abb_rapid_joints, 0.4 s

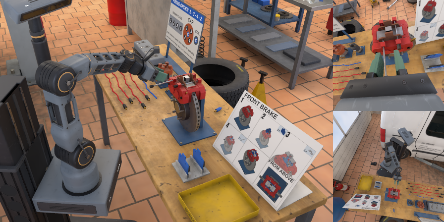R joints -61 -8 119 -61 32 -104, 353 355 330, 74 40 -54, 47 -88 0, 28. Torso joints 404. Base. Camera 477 -884 1034, -7 81 -58, 100 8 -1
MoveAbsJ [-61.2,-8.5,118.6,-60.6,31.7,-104.3], vmax, fine, tool0;
g_MoveTo 27.9;
Set_torso [403.8];
Set_base [0.0,0.0,0.0];

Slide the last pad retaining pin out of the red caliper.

MoveAbsJ [-52.6,-2.7,117.0,-58.6,23.1,-108.7], vmax, fine, tool0;
Set_base [-0.2,0.0,0.0];
